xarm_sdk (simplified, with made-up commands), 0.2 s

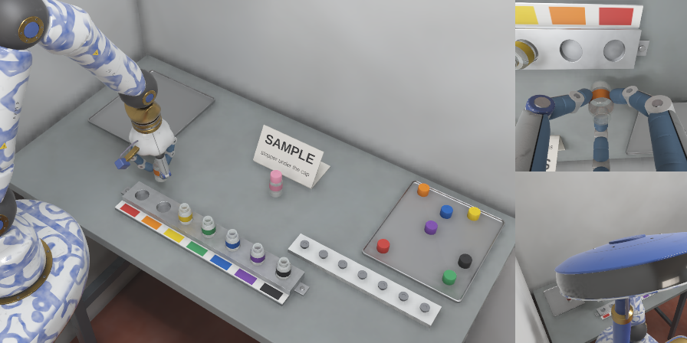R 438 -41 84, 14 5 -99, 49 86 11, 25, tips 0 -20 145, 18 10 145, -17 10 145. Base. Camera -286 -795 1134, 57 39 -72, 56 -83 0
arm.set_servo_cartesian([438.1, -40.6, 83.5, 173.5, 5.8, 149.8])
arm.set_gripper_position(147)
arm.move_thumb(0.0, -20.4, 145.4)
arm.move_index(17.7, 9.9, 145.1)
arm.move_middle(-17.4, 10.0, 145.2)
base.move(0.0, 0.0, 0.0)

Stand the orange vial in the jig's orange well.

arm.set_servo_cartesian([404.7, -69.7, 76.6, 174.3, 5.4, 149.9])
arm.set_gripper_position(58)
arm.move_thumb(0.0, -9.7, 140.6)
arm.move_index(3.1, 1.7, 137.5)
arm.move_middle(-3.2, 1.9, 137.9)
